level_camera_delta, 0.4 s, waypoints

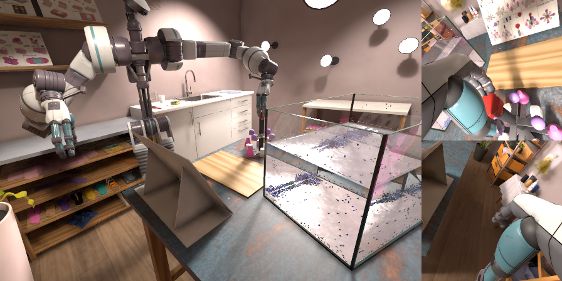R -525 218 643, 0 100 0, 47 0 -88, 119, tips 21 -14 152, 30 130 154, 6 130 155. L 265 229 1045, -1 100 1, 31 -1 95, 57, tips 21 -19 153, 30 -97 155, 6 -97 155. Camera 470, -2 34 94, 100 7 0

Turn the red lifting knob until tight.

R500500500500500500500t500500500i500500500m500500500 L499499498499448499499t500500500i500500500m500500500
